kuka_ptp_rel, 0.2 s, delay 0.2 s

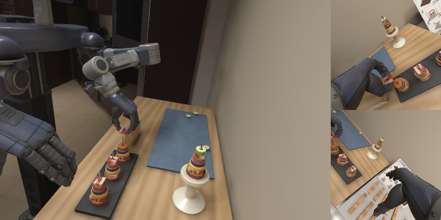R joints 76 82 -42 82 90 -102 -24, 442 -434 273, -1 1 -100, 88 48 0, 96, tips 15 -12 123, 21 106 124, 4 106 125, -13 107 122, -28 104 102. L joints 0 103 -92 102 68 -99 110, 413 -55 154, 0 1 -100, -98 -18 0, 23, tips 15 -27 124, 23 -65 125, 6 -66 126, -10 -43 55, -22 -42 50. Torso joints 582. Base. Camera 717 -625 542, -24 88 -42, 94 32 12

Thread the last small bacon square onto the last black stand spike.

R: PTP_REL {A1 0.01, A2 -0.01, A3 0.00, A4 -0.05, A5 0.00, A6 0.00, A7 -0.06}
L: PTP_REL {A1 0.03, A2 -0.09, A3 -0.13, A4 0.32, A5 -0.35, A6 0.08, A7 0.33}
L: GRIP(8.7)
